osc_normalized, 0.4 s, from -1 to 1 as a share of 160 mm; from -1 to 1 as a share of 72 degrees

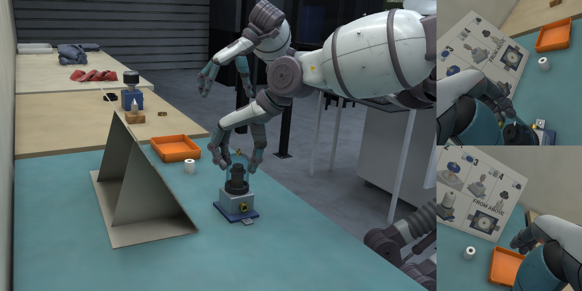R 748 -146 1031, 0 0 -100, 100 0 0, 119, tips 21 -14 152, 30 130 154, 6 130 155. L 774 185 931, 0 -1 -100, -84 55 -1, 46, tips 21 -24 153, 34 -90 155, 8 -91 154. Camera 966 1044 1293, -15 -93 -34, -99 15 4

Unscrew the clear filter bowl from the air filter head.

[0.000, -0.001, 0.000, 0.000, 0.000, 0.000, -1.00, 0.000, 0.000, 0.000, 0.000, 0.000, 0.000, 0.000, 0.000, 0.000, 0.008, -0.004, 0.004, -0.002, -0.001, 0.344, 0.47, 0.000, 0.000, 0.000, 0.000, 0.000, 0.000, 0.000, 0.000, 0.000]
